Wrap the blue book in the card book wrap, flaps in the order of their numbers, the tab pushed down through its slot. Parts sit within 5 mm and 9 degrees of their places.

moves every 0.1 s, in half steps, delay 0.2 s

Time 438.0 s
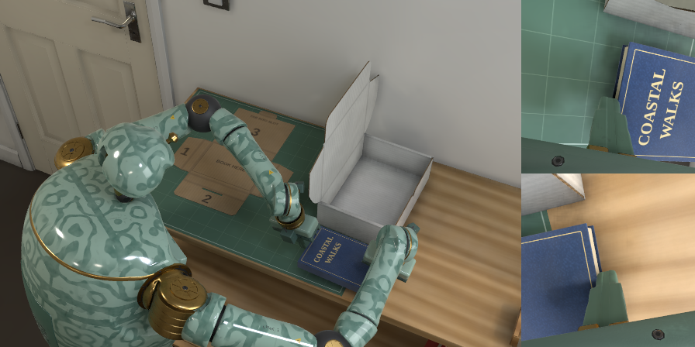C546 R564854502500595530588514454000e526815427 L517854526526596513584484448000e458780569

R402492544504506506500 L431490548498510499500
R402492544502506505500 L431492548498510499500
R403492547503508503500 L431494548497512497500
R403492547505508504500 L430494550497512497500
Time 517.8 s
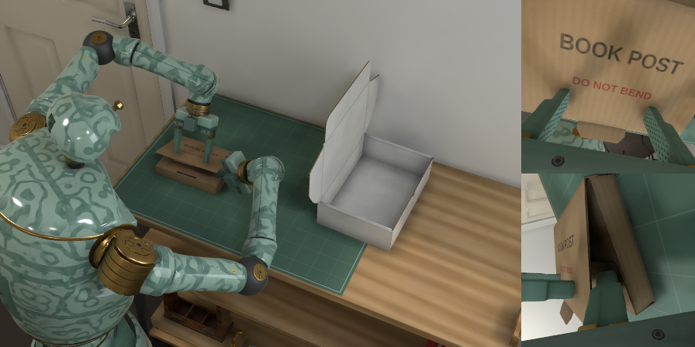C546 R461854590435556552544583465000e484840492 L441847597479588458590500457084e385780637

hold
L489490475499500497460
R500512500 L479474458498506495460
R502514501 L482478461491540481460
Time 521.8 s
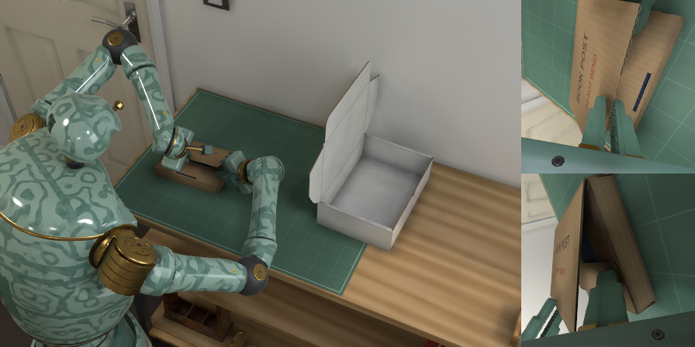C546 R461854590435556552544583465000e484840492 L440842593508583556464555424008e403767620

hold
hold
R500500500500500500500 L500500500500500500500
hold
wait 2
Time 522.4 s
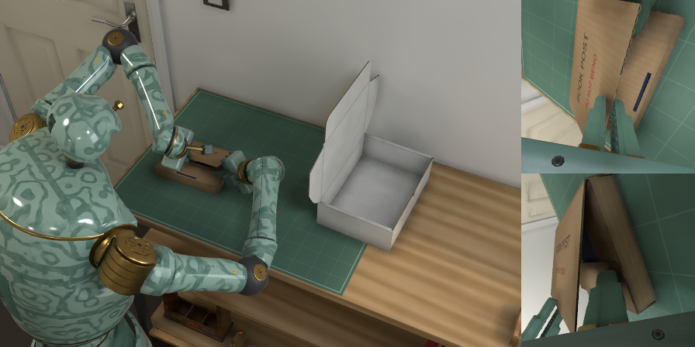C546 R461854590435555552543583466000e485840492 L440842593508583556464554424008e403767620

hold
R501512503497500497500
R501518503495500496500 L498502499499500502500
R503518503
R504518502497500497500
L499500502
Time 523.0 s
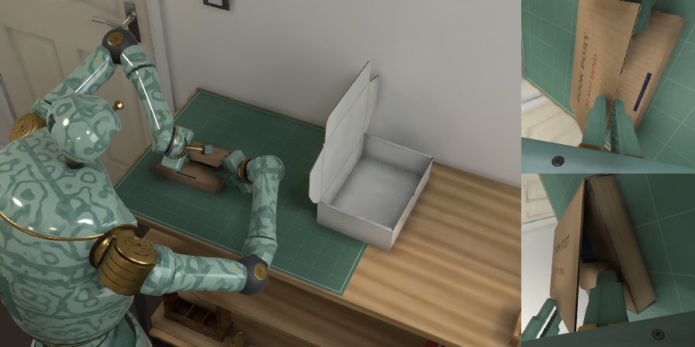C546 R461854590435556551544583465000e485840492 L440842593508583556464555424008e403767620

hold
L499502502499500502540
R502516501 L502508505493502501540
R501514503 L504514511485502500540
L505518513480502500540
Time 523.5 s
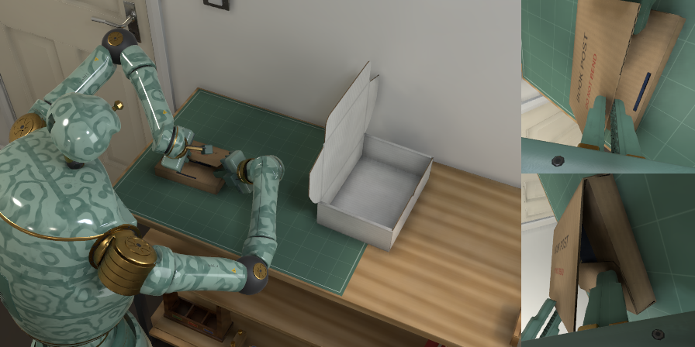C546 R461854590435556551544583465000e485840493 L439842593508583556464554424022e403767620

L505518513480504500540
L507516514481504498540
L507516514481502498535
L505516513480502500500
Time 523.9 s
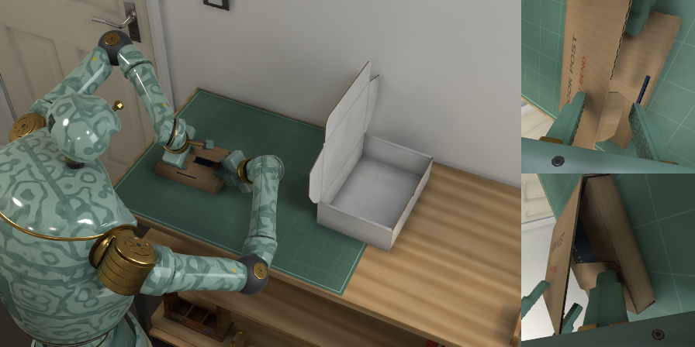C546 R461854590435557551544582465000e485839493 L440845595509589544462544419065e397774628

L505518513482502501500
L506518511483504499500
L506516511481504498500
L506518511481502503500
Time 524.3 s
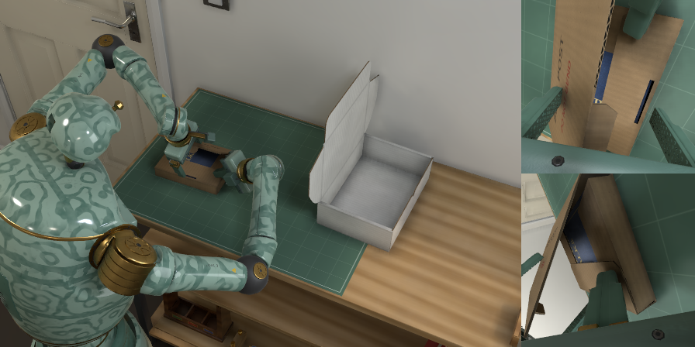C546 R461854590435557551544582465000e485839493 L441848598509594531461533414100e390782635

L505518509482500505500
L502514505
L501510503497500503500
hold
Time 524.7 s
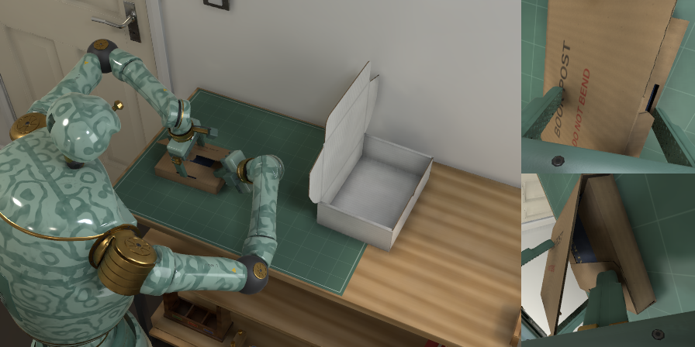C546 R461854590435557551544582465000e485839493 L442852600509598518459520411100e385788638

hold
hold
L502502501503500497500
L503504499509500495500
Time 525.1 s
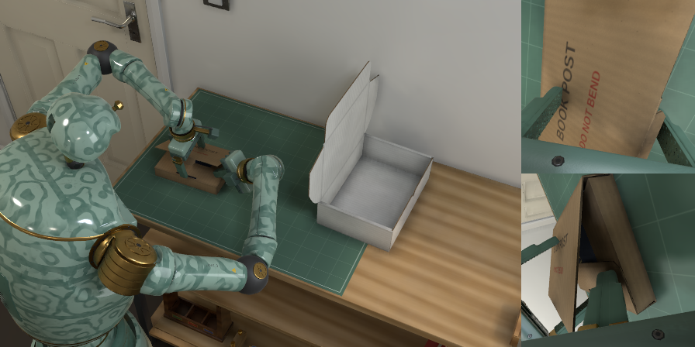C546 R461854590435557551544582465000e485839493 L442853600507598517459519411100e385789639

L501510498
L501512498
L500514500
hold
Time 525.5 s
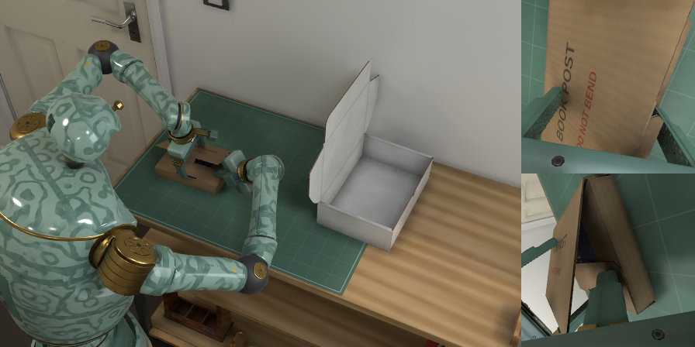C546 R461854590435557551545582465000e485839493 L443853600510597521459523412099e386789638

hold
hold
R504506500
R509498500497502497500 L502512501
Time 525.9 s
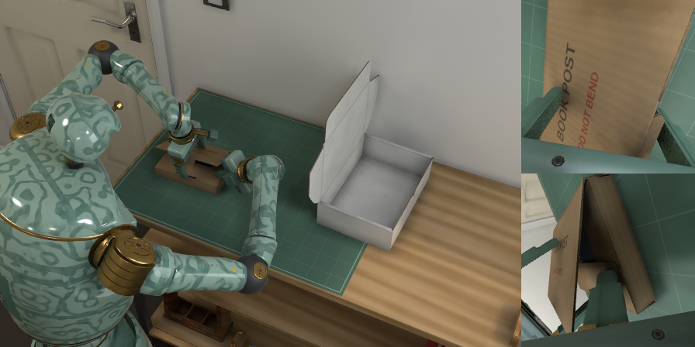C546 R461854590435557551545582465000e485839493 L443853600509597521459523412099e386789638

R524496495493506490500
R538494493488512484500
R544488504486516476500
R544482519487518475500
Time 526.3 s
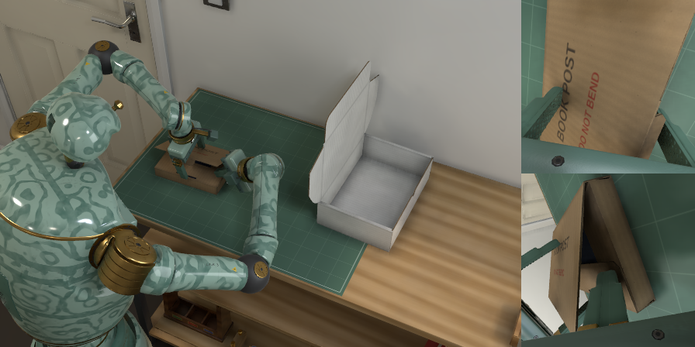C546 R463853589438560551546580462000e486838492 L443853600509598520459522411099e386789638

R539488539490516483500 L501512503500498500500
R532498556495512491500 L501514503497498501500
R533500569497510497500 L503514503495498502500
R535500574497512497500 L503514503495500502500
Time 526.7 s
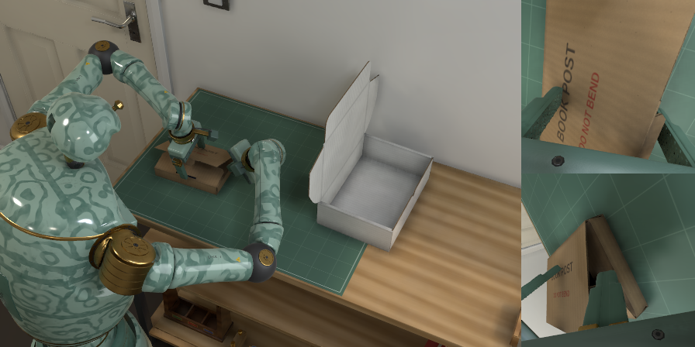C546 R472850593454573551552569449000e489830496 L443853599508598519459521411100e386789638

R533504578497512497500 L503514503496500500500
R525508577499510497500 L503514503496498500500
R494518567501506503500 L503514503496498500500
R466530553504502506500 L501514503497498503500
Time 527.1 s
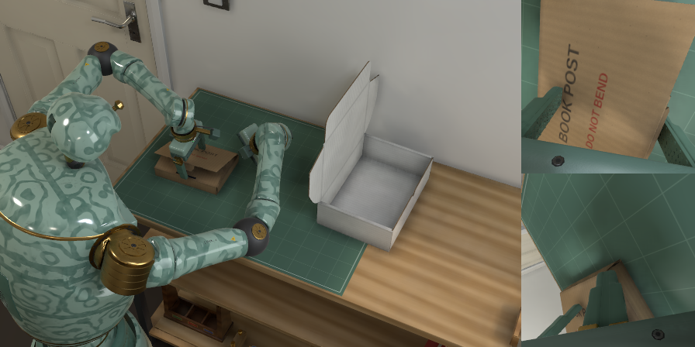C546 R480851608460575553549566443000e484823511 L443854599506599514458515411100e385790639

R460528531504498506500 L501514503497498501500
R470518509503498503500 L503514503498498499500
R480508496
R490504489 L503512503500498500500
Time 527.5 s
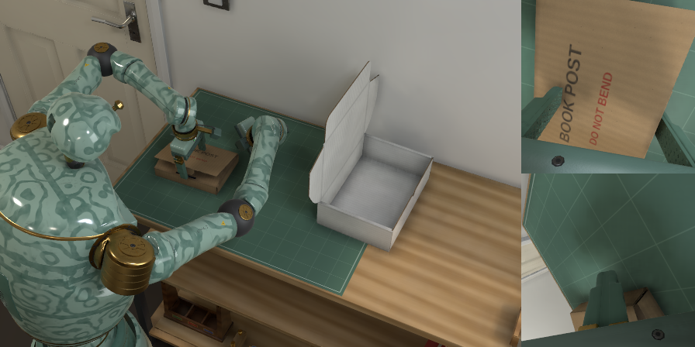C546 R476855619459574554546568443000e476822521 L443855599504599511458511410100e384791639

R496502489
R499500493
R497500497
hold
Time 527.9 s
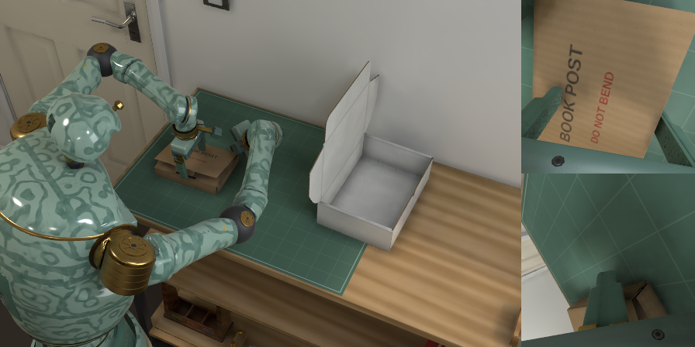C546 R473857618458573555546569444000e478825518 L443855600503600509458509410100e384792639

hold
hold
hold
R501500503 L503512503500498500500
R503500503 L503514503498498499500
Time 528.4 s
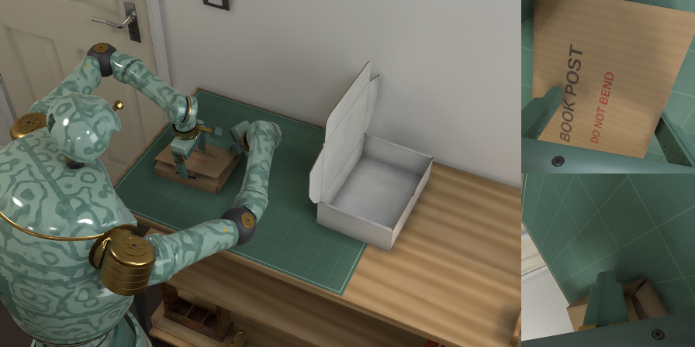C546 R472857617458573555546569444000e478825518 L443855600503600509458509410100e384792639

L503514503498498499500
L503512503497498501500
L503512503497498501500
L501512503498498499500
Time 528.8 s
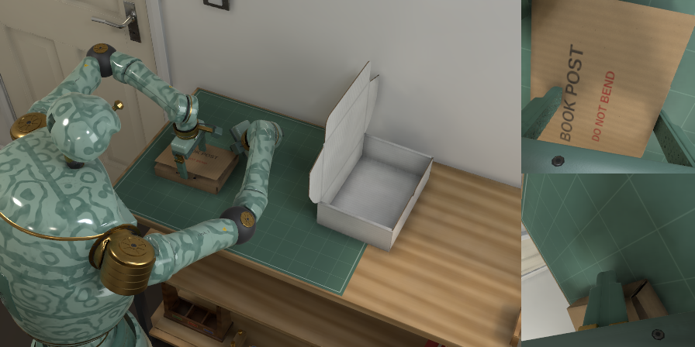C546 R472857618458573554546569444000e478825518 L443855600502600506458507410100e384792639

hold
hold
L501512503500498500500
L501512503497498501500
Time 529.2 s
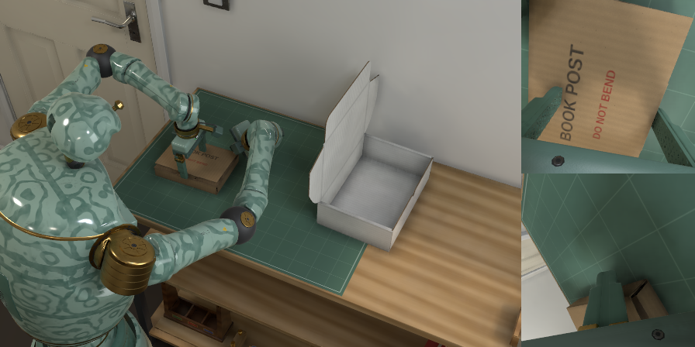C546 R472857618458573554546569444000e478825518 L443856600502600505458505409100e383793640

L501512503497498501500
L501512503497498501500
L502512501
L502512501497498501500
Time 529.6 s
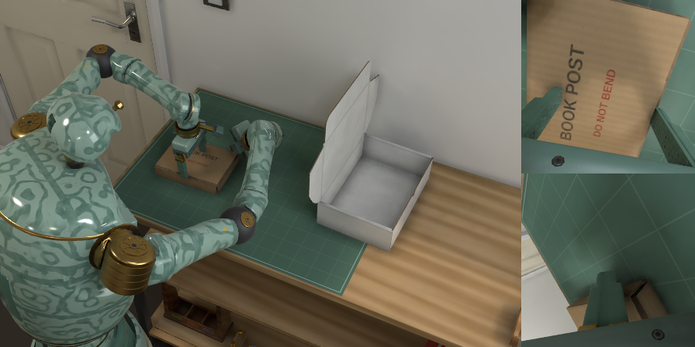C546 R472857618458573554546569444000e478825518 L443856600501600503458503409100e383793640

hold
L500514500497500503500
hold
hold
R503500508 L500508500498500499500
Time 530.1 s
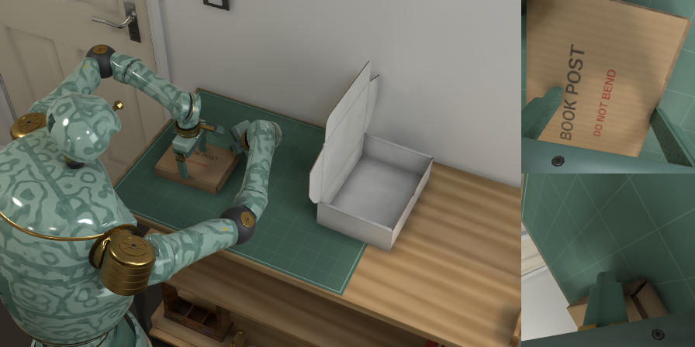C546 R472857618458573555546569444000e478825518 L443856600501600502458502409100e383793640

R508496512 L501504503503500499500
R519466517 L501502503505500498500
R529440519 L500500500506500496500
R518454514
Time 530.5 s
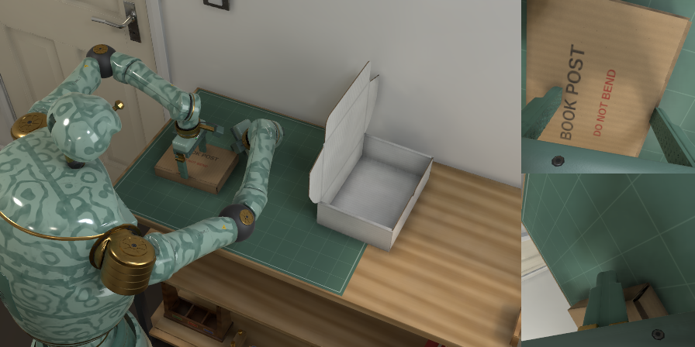C546 R473856619458573554546569444000e477824520 L443856600501600503458503409100e383793640

R505484504
hold
hold
R504484491499502497540 L498474499
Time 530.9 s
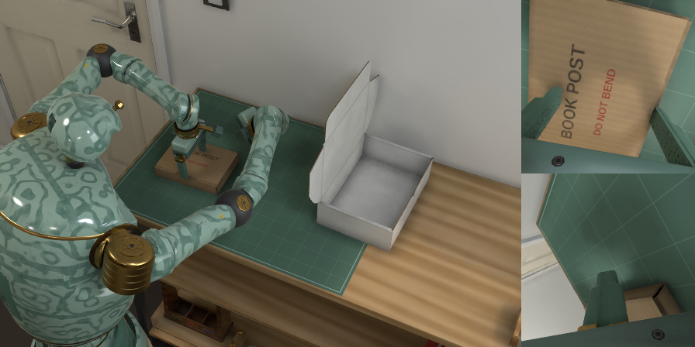C546 R477848622458573554546569444000e476816524 L443856600502600505458505409100e384793640

R510468483497504492540 L495444498
R511458474496504489540 L481428494
R510454472494506489523 L467426496
R510452472494506489500 L455428498
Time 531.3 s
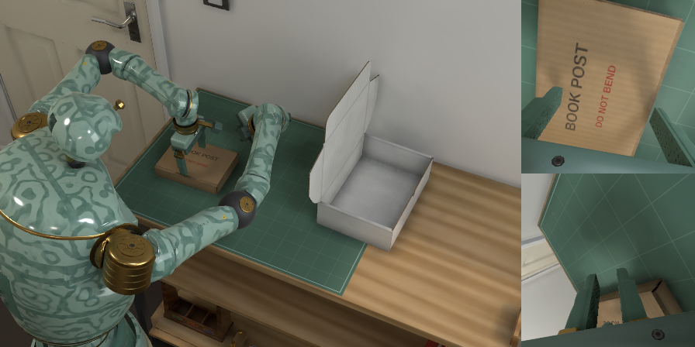C546 R478845620461574554547567442036e478816522 L443850600502600505458506409100e383789640

R511454474494506489500 L451432496
R510464478495504491500 L460448496
R505476485496502494500 L472464499
R503488493 L485482500
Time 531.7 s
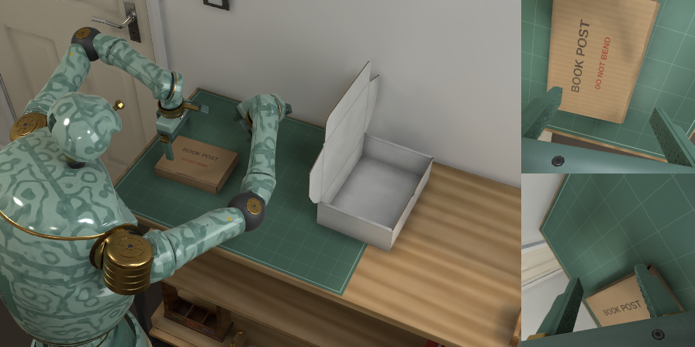C546 R481834614470579553550560437059e484811517 L434834599503600506458506409100e375778640

L494494499
hold
R500498500
hold
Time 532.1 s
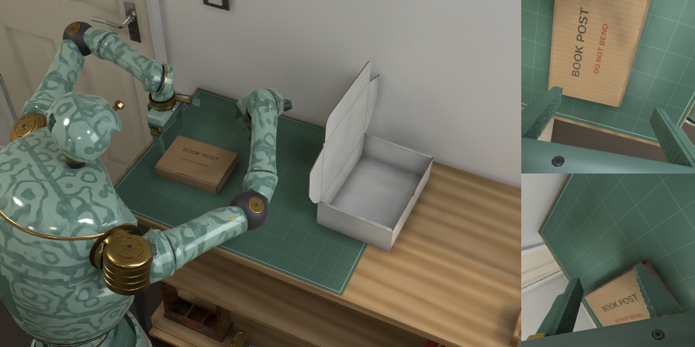C546 R481831612473581552551558436059e485809516 L430830599503600505458506409100e372775640

hold
hold
hold
hold
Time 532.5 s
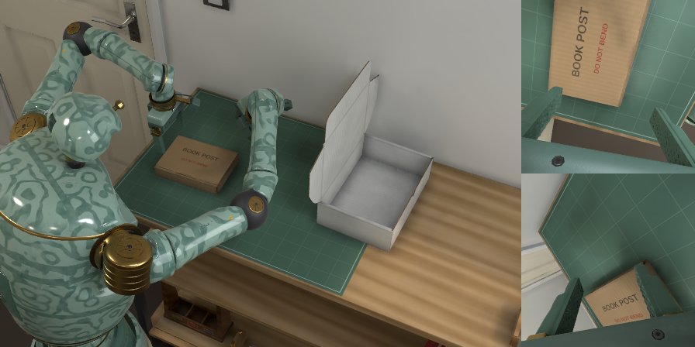C546 R482831612473581552551558436059e485809516 L430830599502600506458506409100e372775640

hold
hold
hold
hold
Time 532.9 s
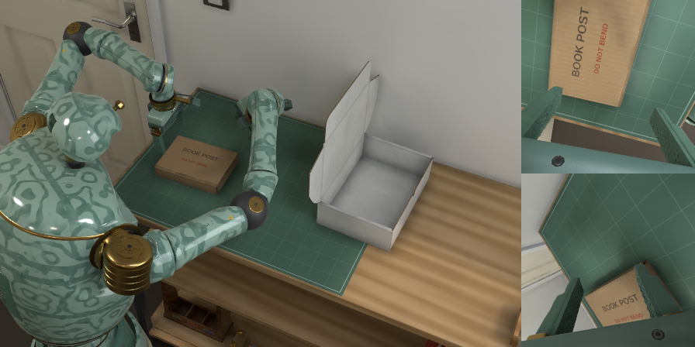C546 R482831612473581552551558436059e485809516 L430830599502600506458506409100e372775640

done
